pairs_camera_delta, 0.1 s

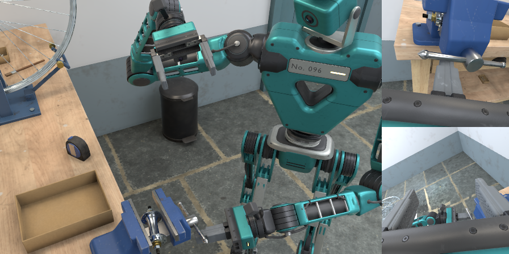R -6 -110 809, 27 82 -51, -96 28 -4, 94. L 23 269 941, -97 23 1, -14 -63 77, 0. Camera 841, -1 -77 -64

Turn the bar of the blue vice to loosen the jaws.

R: position x=-8 y=+43 z=+0 rotation rx=+6.0 ry=+5.9 rz=+3.8 | L: position x=-8 y=-44 z=-24 rotation rx=+0.1 ry=-0.9 rz=+0.0 grip=+1
